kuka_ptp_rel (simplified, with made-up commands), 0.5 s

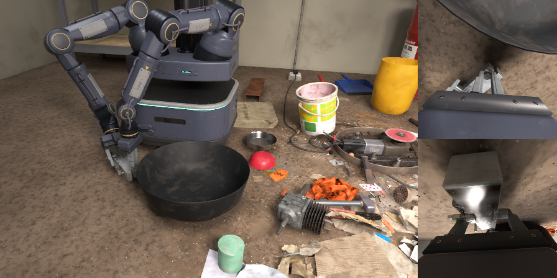R joints 38 93 -2 95 -55 -33 -39, 380 -162 33, 42 49 -76, -76 65 0, 81. L joints -27 101 -2 64 -35 28 -31, 431 -86 66, 0 0 -100, 100 0 0, 16. Torso joints 25. Camera 1341 425 695, -86 -20 -46, -23 97 1

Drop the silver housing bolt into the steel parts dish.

R: GRIP(71.1)
L: PTP_REL {A1 -6.22, A2 0.76, A3 -8.95, A4 0.05, A5 21.54, A6 -2.42, A7 44.95}
L: GRIP(0.0)
